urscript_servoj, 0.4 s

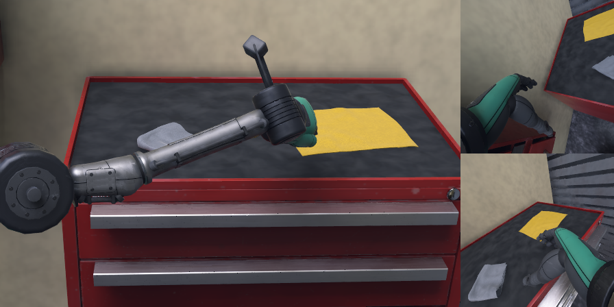R joints 47 30 5 52 68 -65 5, 664 -370 1043, 21 76 -62, 97 -26 1, 90, tips 15 -5 124, 22 99 125, 4 99 125, -13 100 122, -27 99 105. L joints 69 12 -31 92 26 -111 34, 559 87 1224, 0 0 -100, -100 0 0, 96, tips 15 12 123, 21 -106 124, 4 -106 125, -13 -107 122, -28 -104 102. Torso joints 346. Camera -220 -1036 1541, 69 57 -44, 65 -76 3
servoj([0.8259, 0.5245, 0.0797, 0.9007, 1.1821, -1.1372, 0.0851]) # right
rq_move(17) # right
set_thumb([0.015, -0.005, 0.124]) # right
set_index([0.022, 0.099, 0.125]) # right
set_middle([0.004, 0.099, 0.125]) # right
set_ring([-0.013, 0.100, 0.122]) # right
set_little([-0.027, 0.099, 0.105]) # right
servoj([1.2107, 0.2062, -0.5479, 1.6030, 0.4608, -1.9450, 0.5876]) # left
rq_move(0) # left
set_thumb([0.015, 0.012, 0.123]) # left
set_index([0.021, -0.106, 0.124]) # left
set_middle([0.004, -0.106, 0.125]) # left
set_ring([-0.013, -0.107, 0.122]) # left
set_little([-0.028, -0.104, 0.102]) # left
set_torso([0.346])

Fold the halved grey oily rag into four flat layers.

servoj([0.7760, 0.5317, 0.0186, 1.0427, 1.1060, -1.1502, 0.1386]) # right
rq_move(71) # right
set_thumb([0.015, 0.008, 0.124]) # right
set_index([0.021, 0.088, 0.125]) # right
set_middle([0.004, 0.087, 0.125]) # right
set_ring([-0.013, 0.089, 0.122]) # right
set_little([-0.027, 0.092, 0.108]) # right
servoj([1.2097, 0.2076, -0.5466, 1.6054, 0.4615, -1.9456, 0.5874]) # left
